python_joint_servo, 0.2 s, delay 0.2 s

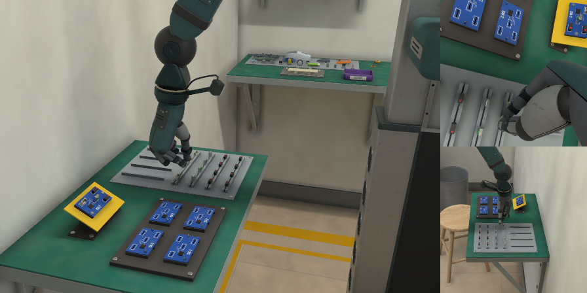R joints 82 60 89 23 -53, 115 -521 47, -51 19 -84, 71 -46 -53, 0, tips 15 38 125, 16 52 126, 6 44 71. Torso joints 755. Base. Camera 845 -250 427, -88 -23 -41, -25 97 0
arm.servo_j([1.431, 1.051, 1.558, 0.404, -0.923])
arm.gripper.move(0.000)
arm.move_thumb(0.015, 0.038, 0.125)
arm.move_index(0.016, 0.052, 0.126)
arm.move_middle(0.006, 0.044, 0.071)
torso.move(0.755)
base.move(0.000, 0.000, 0.000)

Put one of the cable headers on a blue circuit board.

arm.servo_j([1.462, 0.967, 1.828, -0.084, -0.146])
arm.move_thumb(0.015, 0.042, 0.124)
arm.move_index(0.017, 0.050, 0.124)
